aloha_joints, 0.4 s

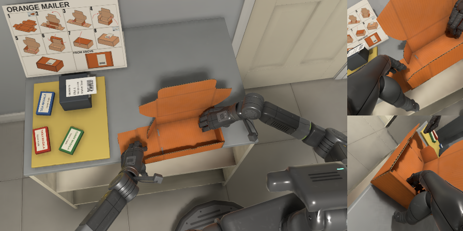R joints 39 28 -51 101 57 -67 -39, 442 -39 823, 22 -4 -98, 9 100 -2, 63, tips 15 9 124, 21 89 125, 4 86 125, -13 86 122, -28 88 109. L joints 29 82 -58 128 32 -30 63, 372 261 866, 8 -27 -96, -97 19 -13, 88, tips 15 5 125, 21 -95 127, 4 -99 125, -13 -100 121, -28 -99 105. Torso joints 314. Base. Camera 7 297 2048, 39 -15 -91, -30 -95 2
[0.501, 1.429, -1.020, 2.236, 0.565, -0.528, 1.092, 0.91, 0.015, 0.005, 0.125, 0.021, -0.095, 0.127, 0.004, -0.099, 0.125, -0.013, -0.100, 0.121, -0.028, -0.099, 0.105, 0.682, 0.483, -0.896, 1.757, 1.000, -1.167, -0.675, 0.66, 0.015, 0.009, 0.124, 0.021, 0.089, 0.125, 0.004, 0.086, 0.125, -0.013, 0.086, 0.122, -0.028, 0.088, 0.109, 0.314, 0.000, 0.000, 0.000]

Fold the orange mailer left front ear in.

[0.486, 1.410, -1.032, 2.197, 0.552, -0.494, 1.073, 0.75, 0.015, -0.007, 0.127, 0.021, -0.097, 0.127, 0.004, -0.096, 0.126, -0.013, -0.100, 0.121, -0.028, -0.100, 0.105, 0.733, 0.418, -0.895, 1.593, 1.146, -1.263, -0.692, 0.65, 0.015, 0.008, 0.124, 0.021, 0.085, 0.125, 0.004, 0.085, 0.125, -0.013, 0.086, 0.122, -0.028, 0.088, 0.109, 0.314, 0.000, 0.000, 0.000]
